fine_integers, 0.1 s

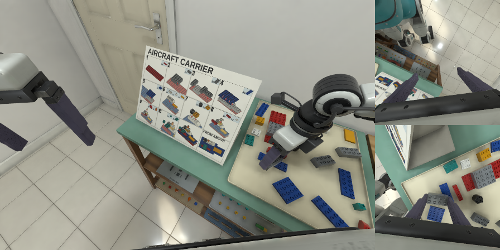R 338 -295 64, 0 0 -100, 38 -92 0, 62. L 340 250 244, 0 0 -100, 0 100 0, 128. Base. Camera 146 -7 498, 64 -6 -77, -9 -100 0
33785,-29526,6414,-30785,-6110,-88,6247,33960,25020,24425,-16,31401,-9,12800,0,0,0

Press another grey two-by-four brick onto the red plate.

35695,-32388,6652,-31364,-1918,-8,5147,33969,25032,24359,-23,31408,-8,12800,0,2,2
